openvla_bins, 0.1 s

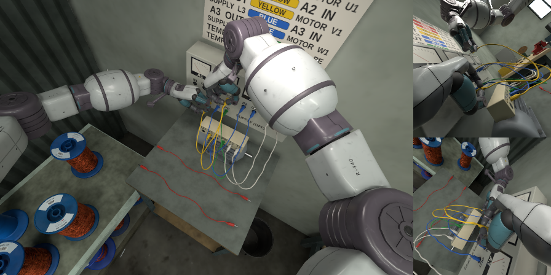R 69 -118 692, 36 57 74, -80 -22 56, 0, tips 24 44 133, 27 70 135, 9 56 78. L -1 -110 844, 69 56 47, -63 14 76, 0, tips 24 -44 133, 27 -70 135, 9 -55 79. Base. Camera 879, 8 -53 -85

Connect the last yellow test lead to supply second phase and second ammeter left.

128 128 128 128 128 128 1 128 128 128 128 128 128 128 128 128 129 127 129 127 128 128 1 128 128 128 128 128 128 128 128 128 128 128 128
